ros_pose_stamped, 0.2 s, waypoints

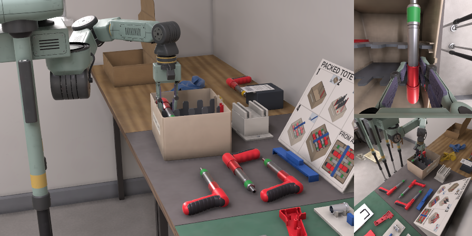R 531 38 125, -3 -2 -100, -100 8 2, 31. Base. Camera 102 -1728 695, 24 92 -32, 96 -26 -4
pose: {position: {x: 0.5309, y: 0.0381, z: 0.1253}, orientation: {x: 0.677, y: -0.736, z: -0.001, w: 0.016}}
gripper: {position: 0.0310}
base: {forward: 0.0000, left: 0.0000, turn_left: 0.000}

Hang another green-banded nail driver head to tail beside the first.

pose: {position: {x: 0.5309, y: 0.0381, z: 0.1653}, orientation: {x: 0.677, y: -0.736, z: -0.001, w: 0.016}}
gripper: {position: 0.0304}
base: {forward: -0.0007, left: 0.0002, turn_left: 0.000}
